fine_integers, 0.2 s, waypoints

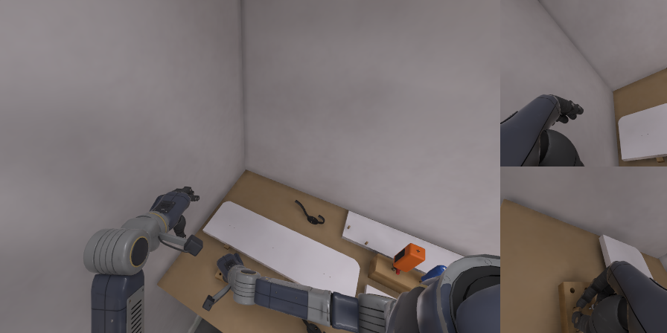R 376 11 897, 0 0 -100, 94 35 0, 0, tips 15 36 124, 16 56 125, 7 44 70, -10 40 62, -21 40 56. L 435 83 1214, 24 -9 -97, -91 33 -26, 96, tips 15 12 123, 21 -106 124, 4 -106 125, -13 -107 122, -28 -104 102. Base. Camera 112 -16 1708, 69 -14 -71, -20 -98 0
37564,1131,89736,17961,25747,-64,0,1508,3622,12392,1604,5606,12528,670,4381,6960,-972,4045,6169,-2096,3959,5587,43494,8342,121442,-17073,24356,-3219,9600,1507,1200,12308,2108,-10567,12423,401,-10620,12530,-1252,-10689,12155,-2813,-10438,10222,0,0,0

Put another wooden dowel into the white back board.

37581,1173,90984,17957,25748,-54,15,1518,3893,12321,1636,5416,12486,669,4369,7009,-983,4051,6206,-2059,3957,5582,43487,8333,121449,-17065,24350,-3203,9600,1507,1199,12309,2108,-10566,12423,401,-10619,12530,-1252,-10690,12154,-2812,-10437,10222,15,-4,1
